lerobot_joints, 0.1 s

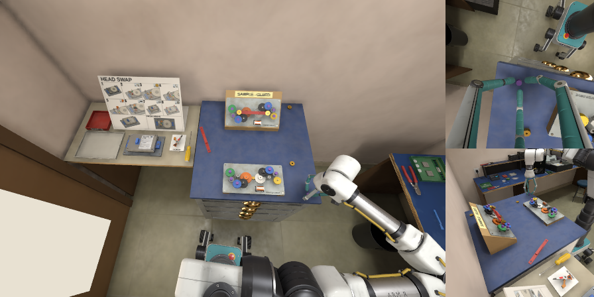R joints 128 85 -120 138 95 -90 -24, 399 -364 20, -1 1 -100, 22 97 1, 26, tips 0 -19 200, 17 10 199, -17 10 199. Torso joints 296. Base. Camera 109 -3 908, 47 7 -88, 13 -99 -1
{"j1.pos": 128.4, "j2.pos": 84.7, "j3.pos": -120.1, "j4.pos": 138.2, "j5.pos": 94.9, "j6.pos": -90.3, "j7.pos": -24.4, "grip.pos": 15, "thumb_x.pos": 0.0, "thumb_y.pos": -19.1, "thumb_z.pos": 199.6, "index_x.pos": 16.7, "index_y.pos": 9.8, "index_z.pos": 199.2, "middle_x.pos": -16.7, "middle_y.pos": 9.9, "middle_z.pos": 199.3, "t1.pos": 296.0, "forward.pos": 0.0, "left.pos": 0.0, "turn_left.pos": 0.0}

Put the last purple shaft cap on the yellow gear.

{"j1.pos": 127.4, "j2.pos": 84.6, "j3.pos": -120.5, "j4.pos": 138.5, "j5.pos": 93.5, "j6.pos": -89.5, "j7.pos": -24.0, "grip.pos": 15, "thumb_x.pos": 0.0, "thumb_y.pos": -19.1, "thumb_z.pos": 199.6, "index_x.pos": 16.7, "index_y.pos": 9.9, "index_z.pos": 199.1, "middle_x.pos": -16.7, "middle_y.pos": 10.0, "middle_z.pos": 199.3, "t1.pos": 296.0, "forward.pos": 0.1, "left.pos": 0.0, "turn_left.pos": 0.0}
